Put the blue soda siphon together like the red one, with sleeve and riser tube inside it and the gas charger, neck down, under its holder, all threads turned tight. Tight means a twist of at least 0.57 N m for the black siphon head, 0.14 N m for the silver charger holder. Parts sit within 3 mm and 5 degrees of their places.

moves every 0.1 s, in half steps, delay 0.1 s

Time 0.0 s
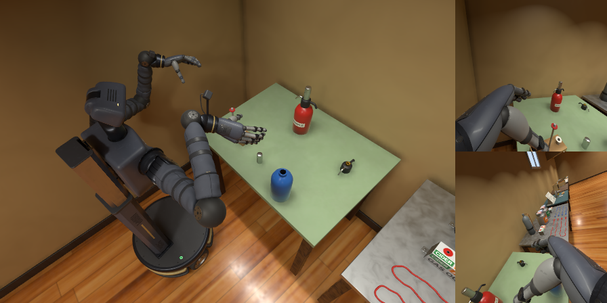C552 R505673415565549559568499426096t515488623i521606624m504606625r487607622l472604602e470676332 L437690523565564460430530435096t515512623i521394624m504394625r487393622l472396602e354739535

hold
Lm500502500
Li498500500m500519499r500511501l500502501
Li496500500m500544485r500542494l502524507
Li495500500m502554462r502563467l506554496
Lm502540457r503549448l507560468
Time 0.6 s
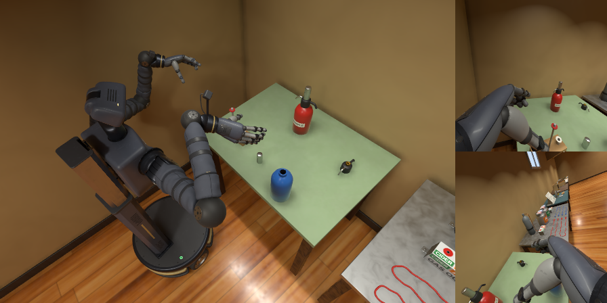C552 R505673415565549559568499426096t515488623i521606624m504606625r487607622l472604602e470676332 L437690523565564460430530435085t515512623i518395624m504429617r487424619l473412608e354739535

Li498500500m502516470l505537455
Ll501510466
Lm500501494l500500486
Lm500500496r500500498l500498495
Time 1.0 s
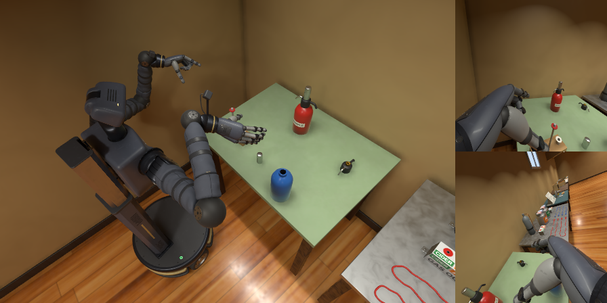C552 R505673415565549559568499426096t515488623i521606624m504606625r487607622l472604602e470676332 L437690523565564460430530435072t515512623i515395624m506456578r490460571l478462564e354739535

R500496500 L500496500m500500497r500500496l500499497
R500488500e500488500 L500488500e500488500
R500476500e500476500 L500476500e500476500
R498464500e500464500 L498464500e500464500
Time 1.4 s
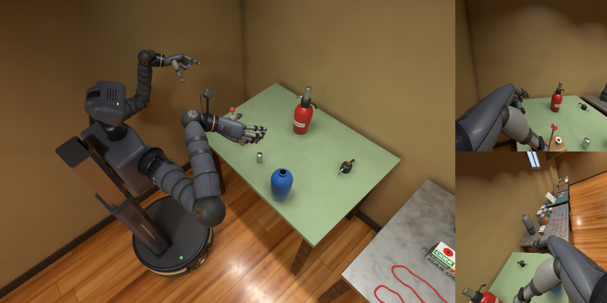C552 R505671415565549559568499426096t515488623i521606624m504606625r487607622l472604602e470675332 L437688523565564460430529435072t515512623i515394624m506456575r490460567l478461560e354738535

R498454500e498456500 L498454500e502456500
R500448500e496450499 L500448500e503450503
R500452500e498454500 L500452500e501454502
R500458500e500460500 L500458500e500458500
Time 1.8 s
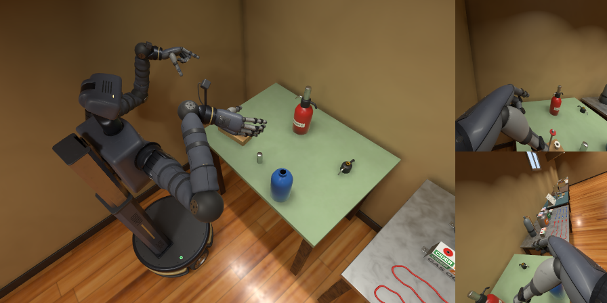C552 R505661415565549558567499426096t515488623i521606624m504606625r487607622l472604602e469666332 L437678523565564460430530435072t515512623i515394624m506456575r490460567l478461560e354729536

R500460500e502460500 L500460500e500460500
R500458500e500458500 L500458500e500460500
R500458500e500458500 L500458500e500458500
R500458500e500458500 L500458500e500458500
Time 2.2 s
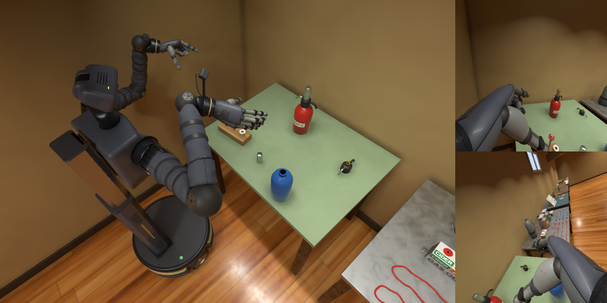C552 R505652415565549559567499426096t515488623i521606624m504606625r487607622l472604602e469657332 L437669523565564460430530435072t515512623i515394624m506456575r490460567l478461560e355720536

R500458500e500458500 L500458500e500458500
R498458500e500458500 L500458500e500458500
R498458500e500458500 L500458500e500458500
R500460500e502460500 L498460500e498460500
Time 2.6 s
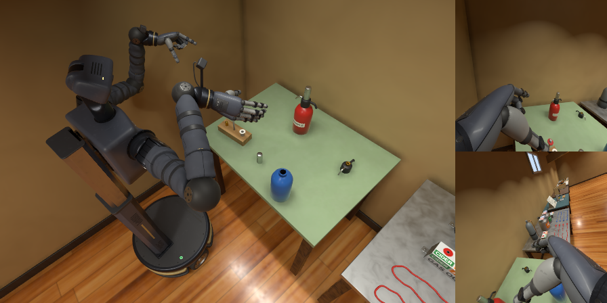C552 R505643415565549559567499426096t515488623i521606624m504606625r487607622l472604602e469648332 L437660523565564460430529435072t515512623i515394624m506456575r490460567l478461560e355711536

R500458500e502458500 L498458500e500460500
R500458500e500458500 L500458500e500458500
R500460500e500458500 L500460500e500460500
R500464500e502462500 L500464500e498464500
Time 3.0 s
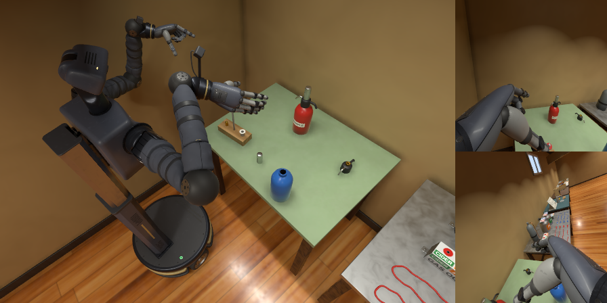C552 R505635415565549559567499426096t515488623i521606624m504606625r487607622l472604602e469639332 L437651523565564460430530435072t515512623i515394624m506456575r490460567l478461560e355702536

R500472500e506468501 L500472500e495470497
R500484500e506482501 L500484500e495482497
hold
hold
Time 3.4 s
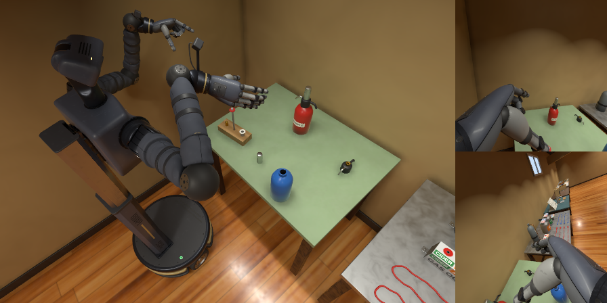C552 R505630415565549559568499426096t515488623i521606624m504606625r487607622l472604602e470633332 L437646523565564460430529435072t515512623i515394624m506456575r490460567l478461560e354695535

hold
hold
R498498500
B500500499
B501500493
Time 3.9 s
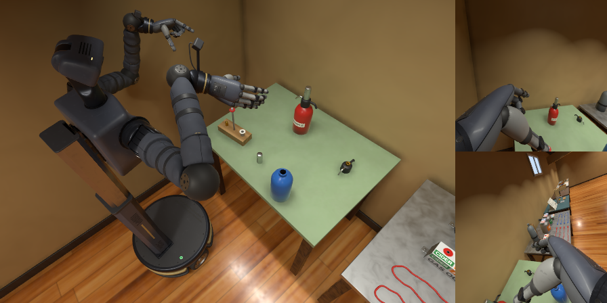C552 R505630415565549559568499426096t515488623i521606624m504606625r487607622l472604602e470633332 L437646523565564460430530435072t515512623i515394624m506456575r490460567l478461560e354696535

B503500485
B505500475
R502500498 L504500499 B506500468
B507500460
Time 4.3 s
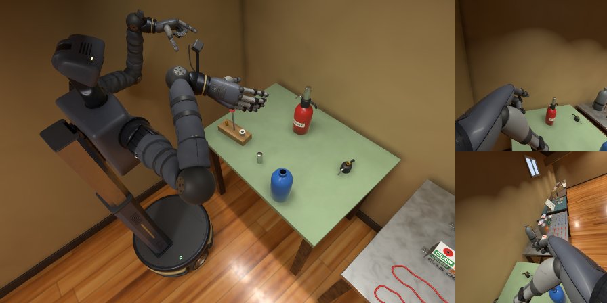C552 R506630410567549556565499424096t515488623i521606624m504606625r487607622l472604602e468632328 L442646521563564457428530437072t515512623i515394624m506456575r490460567l478461560e359696536

B508500453
B510499445
R500500498 L500498498 B511499439
B512499434
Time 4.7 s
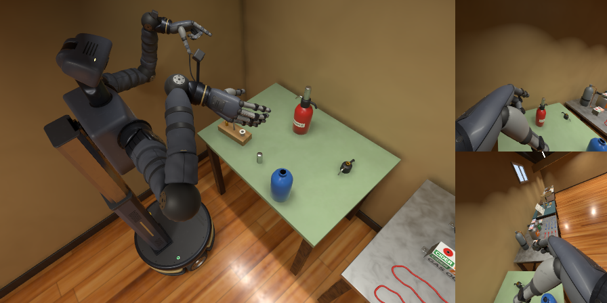C552 R506630393574549546554499416096t515488623i521606624m504606625r487607622l472604602e458633318 L458646512557564449420530448072t515512623i515394624m506456575r490460567l478461560e379696538

R502500498 B512499430
B513499425
L500500498 B514499421
R498500498 B515499418
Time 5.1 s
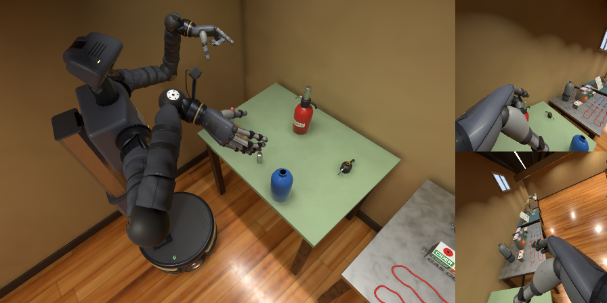C552 R504630368582549530535499406096t515488623i521606624m504606625r487607622l472604602e440633304 L481646494545564438411529466072t515512623i515394624m506456575r490460567l478461560e408695536

R500500498 B515499417
B515499416
B515499416
L497498499 B515499416
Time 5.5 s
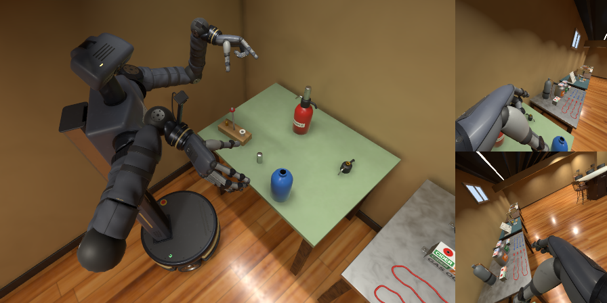C552 R493630339587549509511499401096t515488623i521606624m504606625r487607622l472604602e416633293 L502646467529564429405529488072t515512623i515394624m506456575r490460567l478461560e442695526

B515499418
B515499420
B514499424
B513499428
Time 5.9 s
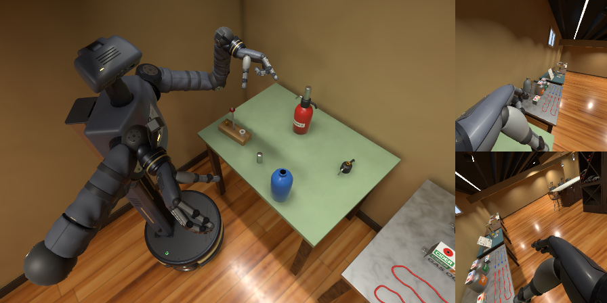C552 R476630314586549488487499401096t515488623i521606624m504606625r487607622l472604602e390633288 L516646436511564424405529512072t515512623i515394624m506456575r490460567l478461560e472695508

B512499434
B511499439
B510499445
R500500503 L500500503 B508499452
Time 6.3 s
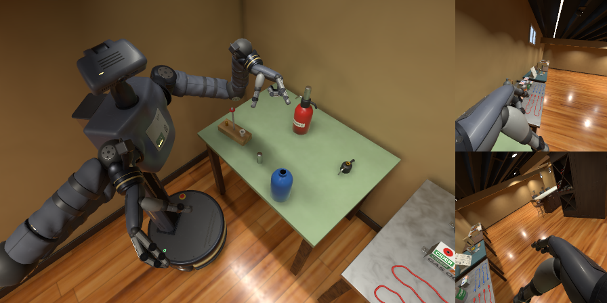C552 R458630297582549471467499406096t515488623i521606624m504606625r487607622l472604602e368633289 L522646408495564424409529531072t515512623i515394624m506456575r490460567l478461560e493695488

B507499460
R500498503 L499500504 B506499468
R500498503 B505499475
B503500484
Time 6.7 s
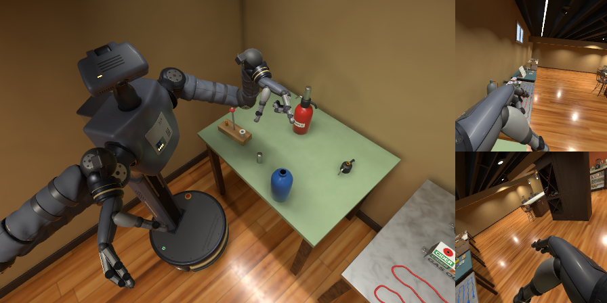C552 R445630289578549461455499410096t515488623i521606624m504606625r487607622l472604602e355633292 L522646391486564425414529542072t515512623i515394624m506456575r490460567l478461560e503695473

R502500501 L501500503 B501500492
B502500503
B506500516
B512500532
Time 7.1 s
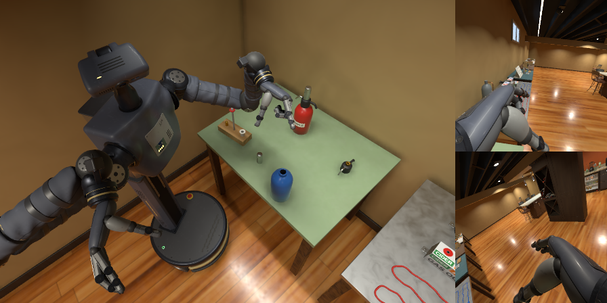C552 R442630287577549458453499412096t515488623i521606624m504606625r487607622l472604602e353633293 L522646388484564425415530544072t515512623i515394624m506456575r490460567l478461560e506696470

R509500501 L508502503 B518500547
B523501559
R510500503 B526501568
B529502574
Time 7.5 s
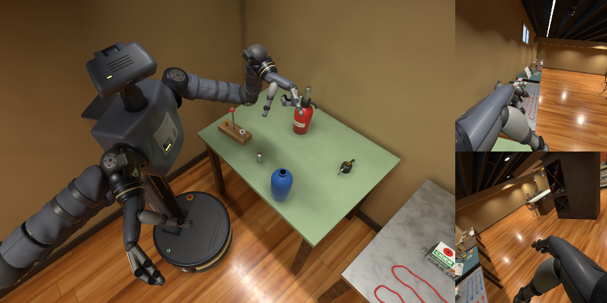C552 R464630292581549468464499407096t515488623i521606624m504606625r487607622l472604602e375632287 L531646401493565424411530534072t515512623i515394624m506456575r490460567l478461560e505695481

L499500504 B530502577
B529502577
R501500502 B527502572
B525502565
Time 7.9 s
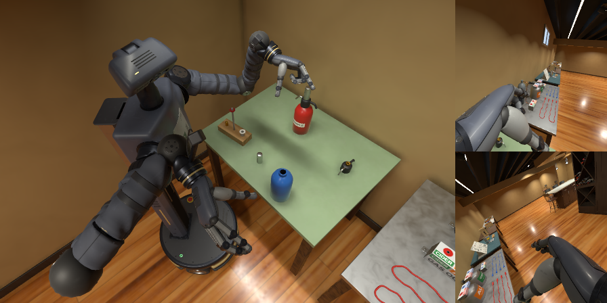C552 R503630307586549486485499401096t515488623i521606624m504606625r487607622l472604602e415632283 L545646428509564424405529514072t515512623i515394624m506456575r490460567l478461560e501696501

B521501554
B516501541
R492498498 L495496496 B511501527
B505500512
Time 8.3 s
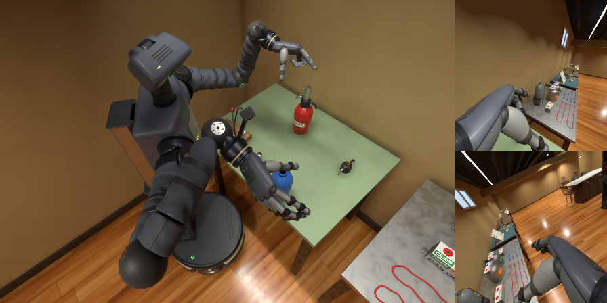C552 R529630324587549500501499400096t515488623i521606624m504606625r487607622l472604602e446632285 L550647451521564426404529498072t515512623i515394624m506456575r490460567l478461560e495696515

R493500495 L496498493
hold
L496498497
hold
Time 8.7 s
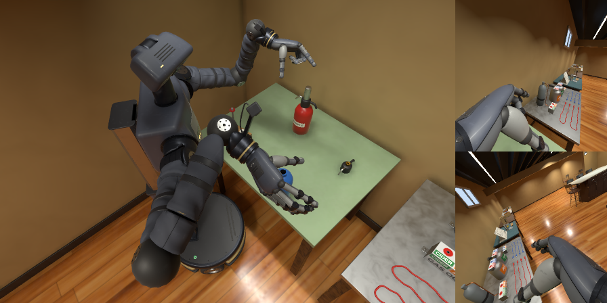C552 R531630326587549502503499400096t515488623i521606624m504606625r487607622l472604602e450632286 L550646453523564427405530496072t515512623i515394624m506456575r490460567l478461560e494695516

hold
hold
hold
hold
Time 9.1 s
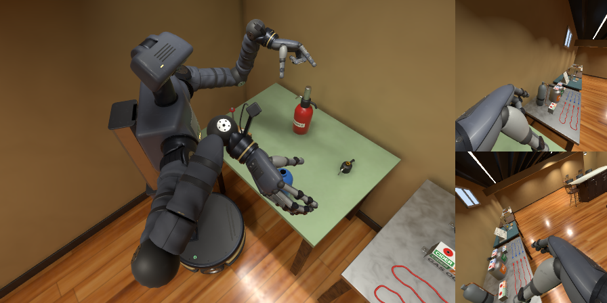C552 R531630326587549502503499400096t515488623i521606624m504606625r487607622l472604602e450632286 L550646453523564427405529496072t515512623i515394624m506456575r490460567l478461560e495695516

E506501
E526506
E557514
E591522
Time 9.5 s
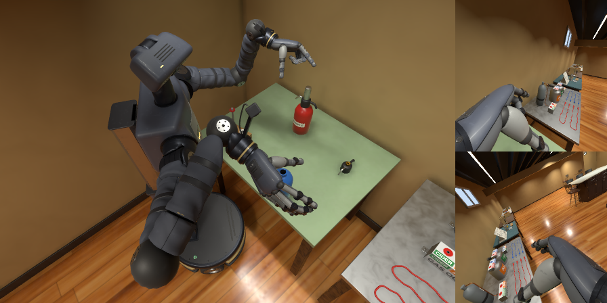C552 R531630326587549502503499400096t515488623i521606624m504606625r487607622l472604602e450632286 L550646453523564427405530496072t515512623i515394624m506456575r490460567l478461560e495695516

E620529
E638533
E644534
E637532
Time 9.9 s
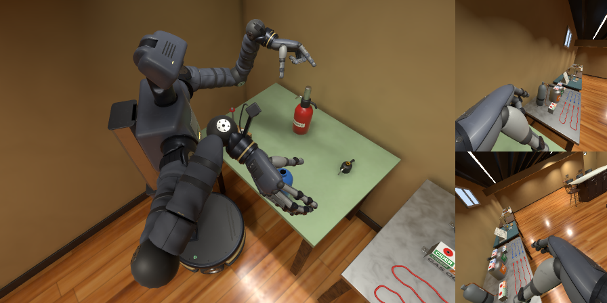C552 R531630326587549502503499400096t515488623i521606624m504606625r487607622l472604602e450632286 L550646453523564427405530496072t515512623i515394624m506456575r490460567l478461560e495695516

E617528
E585520
E549512
hold
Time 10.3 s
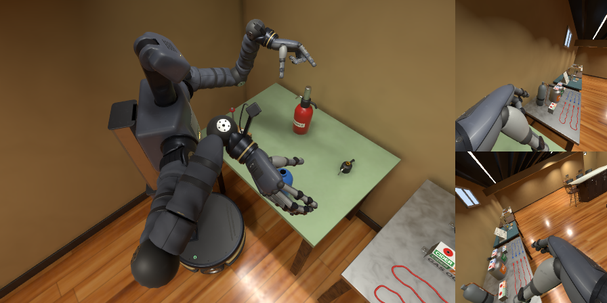C552 R531630326587549502503499400096t515488623i521606624m504606625r487607622l472604602e450632286 L550646453523564427405530496072t515512623i515394624m506456575r490460567l478461560e495695516

hold
hold
hold
hold
hold
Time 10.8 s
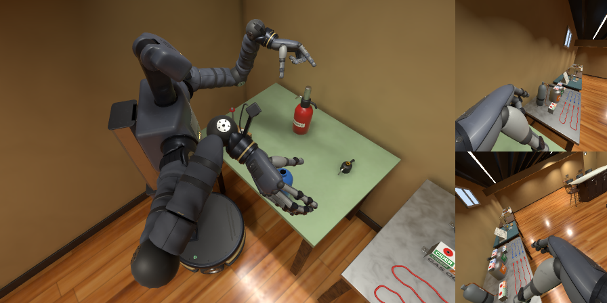C552 R531630326587549502503499400096t515488623i521606624m504606625r487607622l472604602e450632286 L550646453523564427405530496072t515512623i515394624m506456575r490460567l478461560e495695516

L494514505502504501500t500495501i500505501
L487532513502508501500t500488501i500511501
L477556523502514504500t500487501i500512501
L469574532505518506500t500487500i500514500
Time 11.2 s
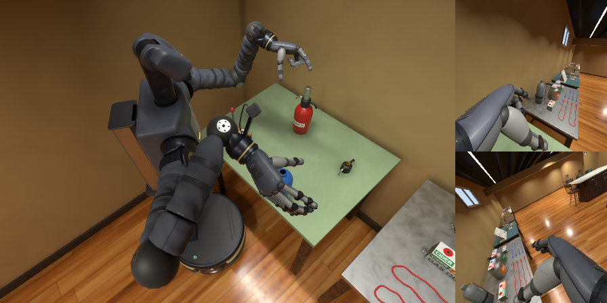C552 R531630326587549502503499400096t515488623i521606624m504606625r487607622l472604602e450632286 L548651454520565427404529500059t515504624i515403625m506456575r490460567l478461560e492698517

L464588536507520507500t500488500i500513500
L462594537505522506500t500487500i500513500
L462596537505524506500t500496500i500504500l501500499
L462596535508524506500t500487499i500512499m500500498r500499498l501500498e428548514
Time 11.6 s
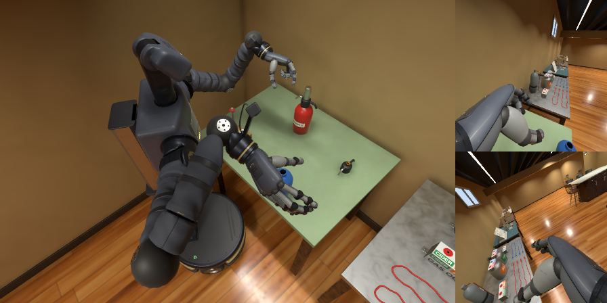C552 R531630326587549502503499400096t515488623i521606624m504606625r487607622l472604602e450633286 L540670462505569428404524516035t515488624i515420625m506456575r490460567l478461560e479709523

L462596535508524506500t500497500i500503500m500500499r500500499l501500500e431542509
L461596536508524506500t500497500e431536509
L461594536508524506500m500500501r500500501l500500501
L461594536509522504500
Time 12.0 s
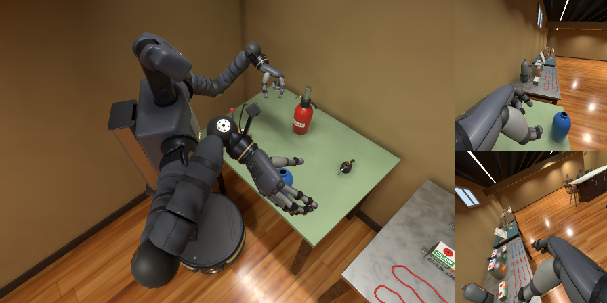C552 R531630326587549502503499400096t515488623i521606624m504606625r487607622l472604602e450633286 L531691469490573432408519533028t515483624i515424625m506456573r490460566l479461560e463719525

L461596536509522504500
L462596535509524504500
L462596535509524504500
L462596535511524502500e454512500
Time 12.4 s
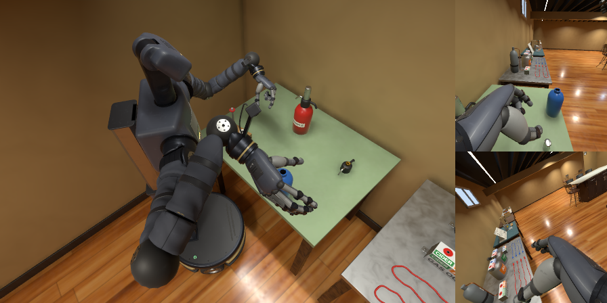C552 R531630326587549502503499400096t515488623i521606624m504606625r487607622l472604602e450633286 L522711477477576440414514550029t515483624i515423625m506456574r490460566l479461560e450723527

L461596536511524502500e458510498
L460594533511524502500
L460594533511522502500
L460596533509522501500
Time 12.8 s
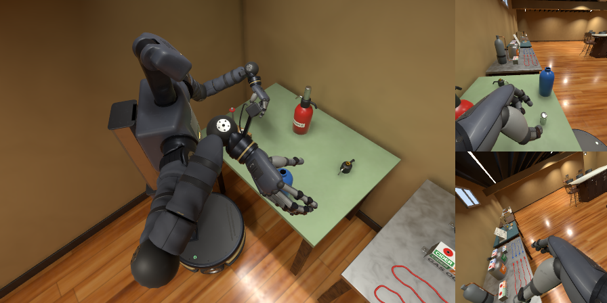C552 R531630326587549502503499400096t515488623i521606624m504606625r487607622l472604602e450632286 L513732485467580450424509564029t515483624i515423625m506456574r490460566l479461560e440725527

L459596535510524500500
L461596536510524500500
L463592533510522500500
L465584530510520500500
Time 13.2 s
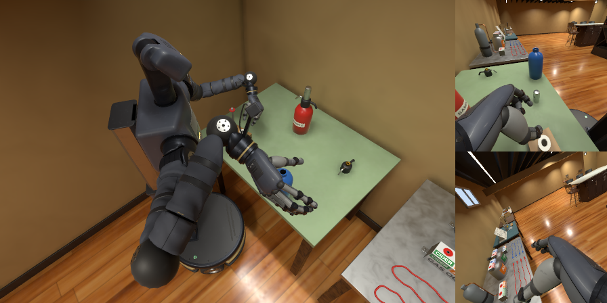C552 R531630326587549502503499400096t515488623i521606624m504606625r487607622l472604602e450632286 L504752493459583461436504577029t515483624i515423625m506456574r490460566l479461560e434725528

L473562522507516500500
L483542515506510499500
L493520507503506499500
L496506502
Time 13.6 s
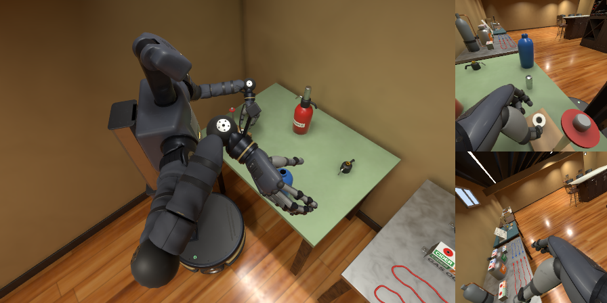C552 R531630326587549502503499400096t515488623i521606624m504606625r487607622l472604602e450632286 L499765498456584470444500583029t515483624i515423625m506456574r490460566l479461560e432725528

hold
hold
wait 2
L499508497
L498518496500498500500
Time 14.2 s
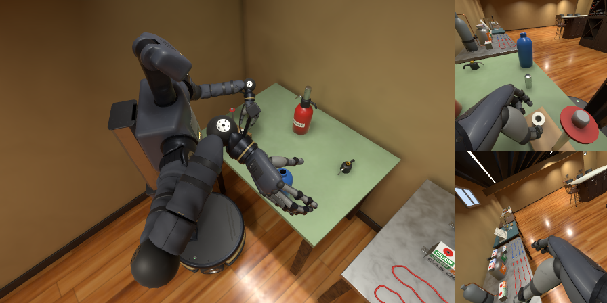C552 R531630326587549502503499400096t515488623i521606624m504606625r487607622l472604602e450632286 L499765498455584470444500583029t515483624i515423625m506456574r490460566l479461560e432725528

L496528495
L493534495
L492536494501500498500
L492534494t500496500i500504500
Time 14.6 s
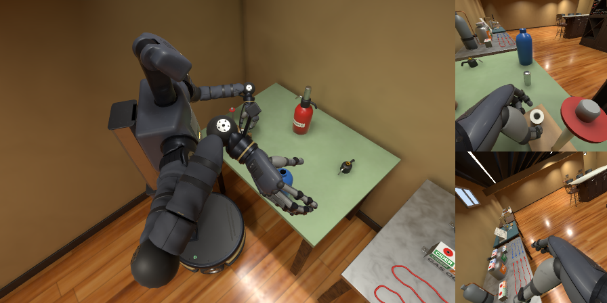C552 R531630326587549502503499400096t515488623i521606624m504606625r487607622l472604602e450632286 L498771497455584470444500583029t515483624i515423625m506456574r490460566l479461560e431726526

L493526495t500495500
L495518497t500495500i500504500
L497510498t500496500i500504500
Lt500496500i500504500
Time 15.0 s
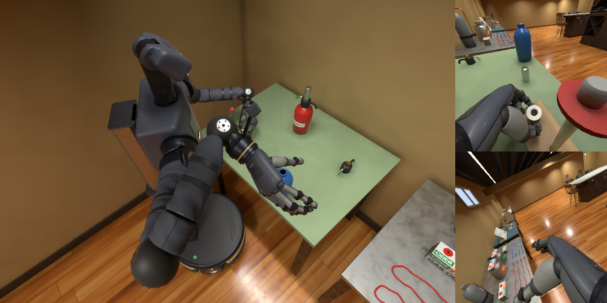C552 R531630326587549502503499400096t515488623i521606624m504606625r487607622l472604602e450632286 L497776496456585470444500583022t515478624i516427625m506456574r490460566l479461560e430727525

Lt500496500i500504500
Lt499496500i499504500
Lt499496500i499504500
Lt500496500i500504500
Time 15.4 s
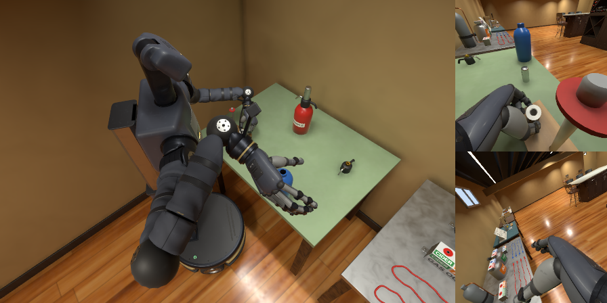C552 R531630326587549502503499400096t515488623i521606624m504606625r487607622l472604602e450632286 L497776496456585470444500583015t515474624i515432625m506456574r490460566l479461560e429727525

Lt500496500i500505500
Lt500496500i500505500
L500498500t500499500i500501500
L500490500t501495498i501505498m500500499r500500499l500500499
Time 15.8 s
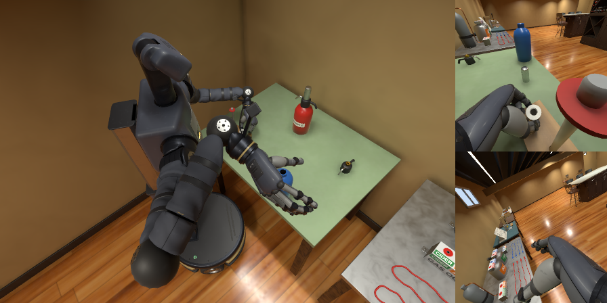C552 R531630326587549502503499400096t515488623i521606624m504606625r487607622l472604602e450632286 L497776496456585470444500583010t515471625i515435626m506456574r490460566l479461560e429727525

L500478500t501490497i501509497m500500497r500500497l500500497
L500462500t501489497i501511497
L503446499m500500497r500500497l501500497
L507434497t501489497m500500497r500500497
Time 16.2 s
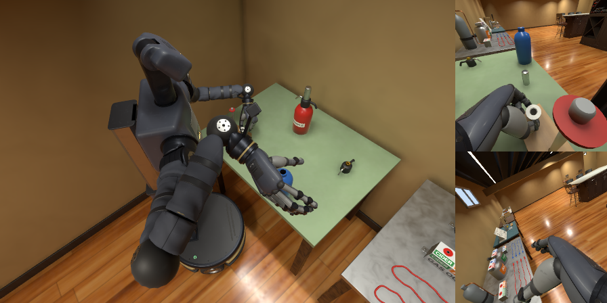C552 R531630326587549502503499400096t515488623i521606624m504606625r487607622l472604602e450632286 L497770496456585470444500583009t515470624i515436625m506456572r490460564l479461557e429726526

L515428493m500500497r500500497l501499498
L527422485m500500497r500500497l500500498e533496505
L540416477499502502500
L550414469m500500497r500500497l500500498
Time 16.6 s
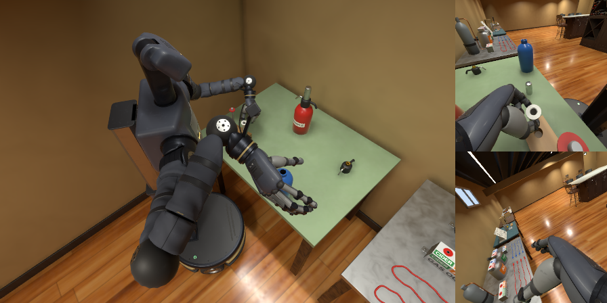C552 R531630326587549502503499400096t515488623i521606624m504606625r487607622l472604602e450632286 L501755493456585470444500583009t515470624i515436625m506456568r491460560l479460554e432724528

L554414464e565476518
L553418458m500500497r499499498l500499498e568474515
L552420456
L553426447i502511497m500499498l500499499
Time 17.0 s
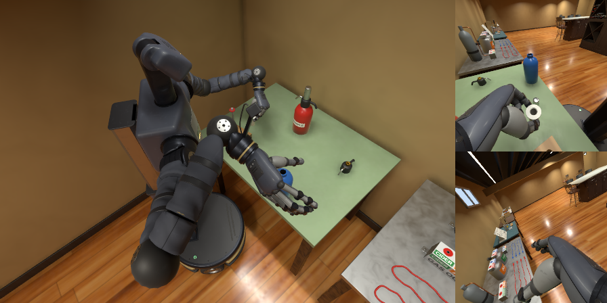C552 R531630326587549502503499400096t515488623i521606624m504606625r487607622l472604602e450632286 L512737485455584471445500583009t515470624i515436625m506456565r490460557l479460552e446721531

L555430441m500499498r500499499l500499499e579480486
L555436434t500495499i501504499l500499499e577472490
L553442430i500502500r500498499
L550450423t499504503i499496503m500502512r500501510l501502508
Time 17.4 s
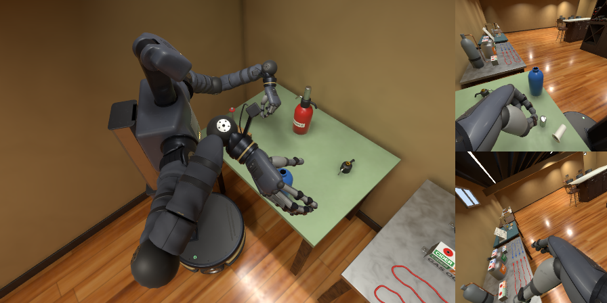C552 R531630326587549502503499400096t515488623i521606624m504606625r487607622l472604602e450632286 L524722472455584471445500583000t516459622i517446623m506455562r490459556l478458551e463716528

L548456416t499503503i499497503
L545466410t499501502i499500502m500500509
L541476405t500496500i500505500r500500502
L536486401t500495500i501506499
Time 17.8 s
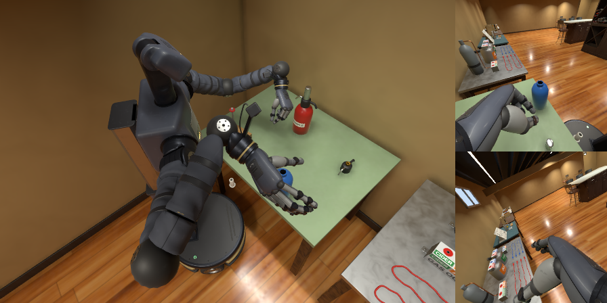C552 R531630326587549502503499400096t515488623i521606624m504606625r487607622l472604602e450632286 L534714454455584471445500583000t515462624i516444626m506457574r490460566l479461559e479713518

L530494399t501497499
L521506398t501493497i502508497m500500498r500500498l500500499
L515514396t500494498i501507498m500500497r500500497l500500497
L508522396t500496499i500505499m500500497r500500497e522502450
